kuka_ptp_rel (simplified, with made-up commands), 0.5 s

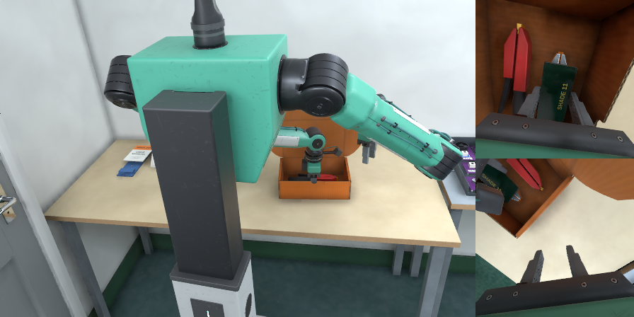R joints 27 47 -36 96 52 -92 -36, 549 -376 152, 0 0 -100, 90 -44 0, 41. L joints 45 -13 -80 51 42 -78 -16, 512 -178 30, 1 1 -100, -99 -15 -1, 50. Torso joints 825. Base. Camera -790 -344 925, 82 29 -50, 29 -95 -9

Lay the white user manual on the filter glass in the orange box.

L: PTP_REL {A1 0.01, A2 0.00, A3 0.01, A4 0.10, A5 0.04, A6 -0.24, A7 0.06}
L: GRIP(65.5)
